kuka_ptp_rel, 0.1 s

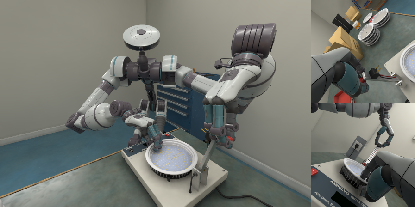R joints 80 26 -56 121 -147 49 -158, 669 179 78, 32 46 -83, 47 69 56, 11, tips 22 40 152, 30 71 154, 5 73 154. L joints 103 50 -32 89 72 -88 -25, 855 391 262, 18 17 -97, -71 71 -1, 17, tips 22 -39 154, 30 -75 155, 6 -77 155. Torso joints 278. Camera 1187 279 454, -93 -17 -33, -18 98 -1

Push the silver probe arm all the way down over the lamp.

R: PTP_REL {A1 0.07, A2 0.19, A3 0.11, A4 0.34, A5 0.12, A6 0.20, A7 0.12}
R: GRIP(37.7)
R: SET_thumb({thumb_x 0.1, thumb_y -6.3, thumb_z 0.8})
R: SET_index({index_x 0.0, index_y 2.0, index_z -0.3})
R: SET_middle({middle_x 0.0, middle_y 6.9, middle_z -0.1})
L: GRIP(15.4)
L: SET_index({index_x 0.0, index_y 1.4, index_z 0.1})
